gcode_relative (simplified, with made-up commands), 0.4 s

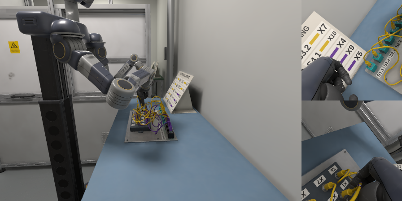R 375 48 109, 7 5 -100, -31 95 2, 2, tips 14 35 125, 16 58 126, 6 45 63, -10 43 56, -22 42 51. L 422 290 175, 0 0 -100, -91 42 0, 10, tips 17 -29 107, 17 -65 108, 6 -43 74, -10 -40 66, -21 -39 60. Base. Camera 384 -953 405, 5 96 -26, 100 -5 -1

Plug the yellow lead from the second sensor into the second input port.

T1 G91 G1 X11.2 Y1.2 Z-21.9 A0.0 B0.0 C0.0 S0.0
T2 G91 G1 X0.0 Y0.0 Z0.0 A0.0 B0.0 C0.0 S10.1
